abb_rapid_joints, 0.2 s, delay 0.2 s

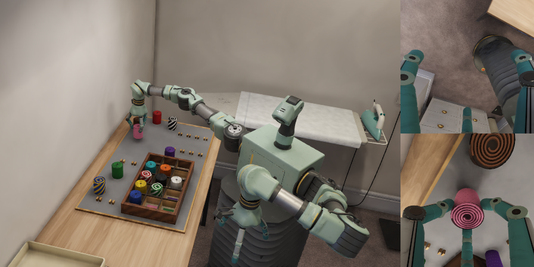R joints 77 101 -91 40 -108 99 -46, 106 -842 888, 0 -1 -100, -69 72 0, 48, tips 0 -32 147, 28 16 147, -28 16 146. L joints 117 37 -87 106 -109 129 -63, 422 163 1126, 0 1 -100, 0 -100 -1, 142, tips 0 82 147, 71 -41 147, -71 -41 147. Torso joints 322. Base. Camera 1119 604 2014, -61 -58 -54, -73 67 10
T_ROB_R: MoveAbsJ [77.0,101.3,-91.2,40.2,-108.3,99.3,-45.9], vmax, fine, tool0;
T_ROB_R: g_MoveTo 48.4;
T_ROB_R: Set_thumb [0.0,-32.2,146.5];
T_ROB_R: Set_index [28.2,16.1,146.7];
T_ROB_R: Set_middle [-27.7,15.8,146.3];
T_ROB_L: MoveAbsJ [117.5,37.2,-86.5,106.3,-109.2,128.6,-63.2], vmax, fine, tool0;
T_ROB_L: g_MoveTo 142.1;
T_ROB_L: Set_thumb [0.0,82.0,146.6];
T_ROB_L: Set_index [71.1,-41.0,146.5];
T_ROB_L: Set_middle [-71.1,-41.0,146.5];
Set_torso [321.7];
Set_base [0.0,0.0,0.0];

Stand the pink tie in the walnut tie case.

T_ROB_R: MoveAbsJ [67.8,104.0,-70.1,44.8,-122.1,112.5,-49.6], vmax, fine, tool0;
T_ROB_R: g_MoveTo 33.6;
T_ROB_R: Set_thumb [0.0,-22.4,143.5];
T_ROB_R: Set_index [14.8,8.0,141.8];
T_ROB_R: Set_middle [-15.4,9.4,141.7];
Set_base [0.1,0.1,0.0];
